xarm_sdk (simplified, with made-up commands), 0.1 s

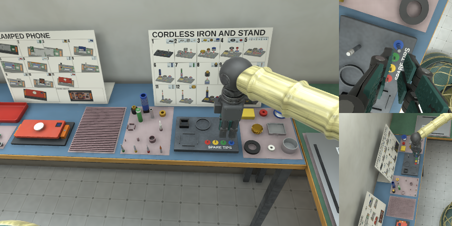R 692 -80 90, -1 0 -100, -89 -45 1, 19. Camera 181 -227 755, 54 39 -74, 52 -85 -7
arm.set_servo_cartesian([692.1, -79.9, 90.3, 179.6, 0.4, -63.4])
arm.set_gripper_position(144)

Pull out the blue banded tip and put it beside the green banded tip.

arm.set_servo_cartesian([692.1, -81.3, 79.1, 179.7, 0.3, -63.4])
